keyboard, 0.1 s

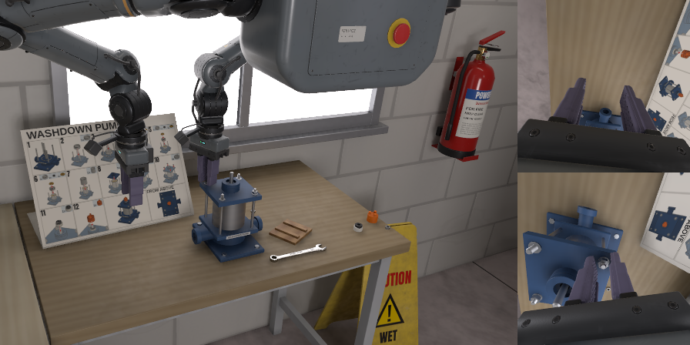R -82 618 1261, 0 100 0, -80 0 61, 21. L -239 582 1077, 0 100 0, -48 0 88, 50. Base. Camera 1570, 4 42 91, 100 -9 0

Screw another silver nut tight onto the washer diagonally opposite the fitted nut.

-
